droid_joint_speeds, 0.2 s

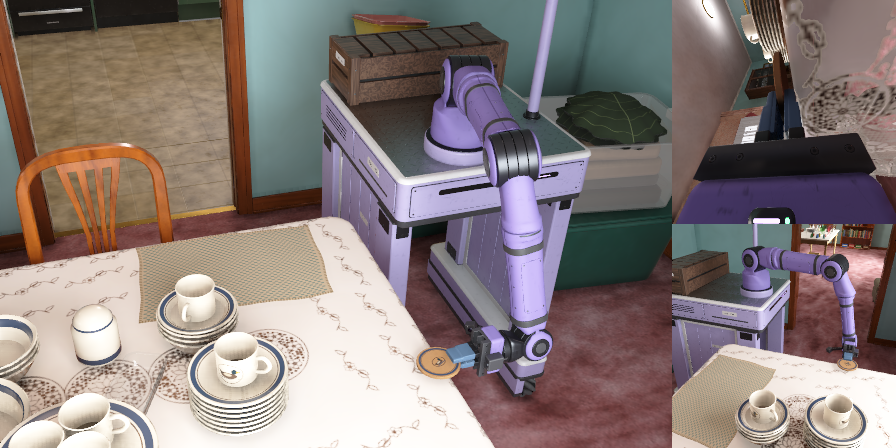R joints 17 82 11 88 72 -97 -102, 811 -347 13, 1 -100 -1, 2 1 -100, 6. Camera 1862 -991 1133, -79 28 -55, 32 95 2

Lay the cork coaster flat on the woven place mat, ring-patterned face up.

[0.01, -0.20, 0.00, 0.19, 0.03, 0.01, -0.01, 0.99]
